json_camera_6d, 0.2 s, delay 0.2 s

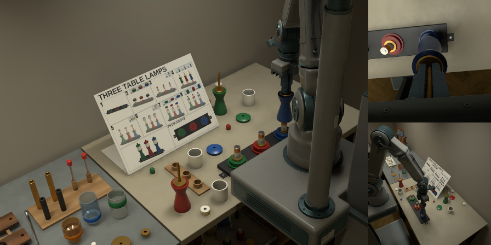R 350 -115 1690, 7 82 58, 79 -40 47, 8. Base. Camera 1899, -7 -82 -57
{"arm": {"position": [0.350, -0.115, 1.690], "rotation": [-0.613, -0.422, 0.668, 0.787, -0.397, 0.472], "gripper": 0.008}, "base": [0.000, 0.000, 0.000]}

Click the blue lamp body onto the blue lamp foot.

{"arm": {"position": [0.354, -0.077, 1.717], "rotation": [-0.613, -0.422, 0.668, 0.787, -0.397, 0.472], "gripper": 0.000}, "base": [0.000, 0.000, 0.000]}
